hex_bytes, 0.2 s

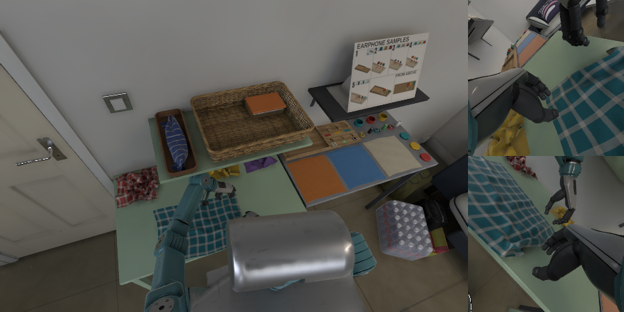R 137 1033 346, -1 100 2, -49 -2 87, 43, tips 15 18 124, 21 76 125, 4 75 126. L 19 1044 492, 3 100 0, -95 3 -31, 34, tips 15 -22 125, 21 -71 125, 4 -71 125. Base. Camera 1095, 5 81 58, 100 -6 0

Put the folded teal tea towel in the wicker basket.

8008008008008008008E88008008008008008008008008007A275380E8017FF81CA48800800800800800800800800800800800800
